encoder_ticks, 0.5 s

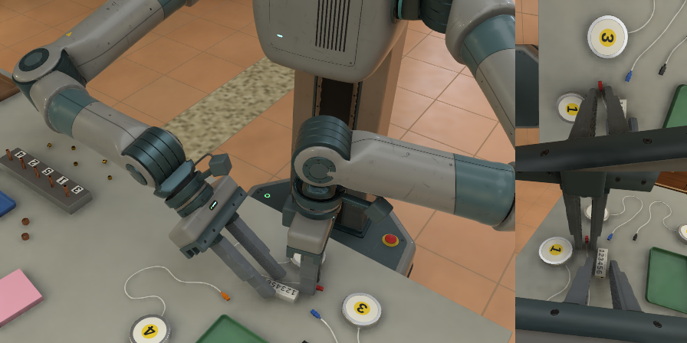R joints 70 22 -80 100 -93 51 -20, 570 138 22, -1 73 -68, 100 2 0, 28. L joints 74 41 -74 116 -99 99 171, 536 190 14, 0 0 -100, 99 15 0, 15. Torso joints 556. Camera 1044 373 704, -66 -36 -66, -47 88 -1
2848,2296,1139,3189,985,2623,1822,28,2887,2517,1203,3373,920,3180,3995,15,556

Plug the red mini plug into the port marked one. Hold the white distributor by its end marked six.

2848,2294,1138,3185,986,2623,1821,0,2887,2518,1203,3373,919,3180,3994,0,556
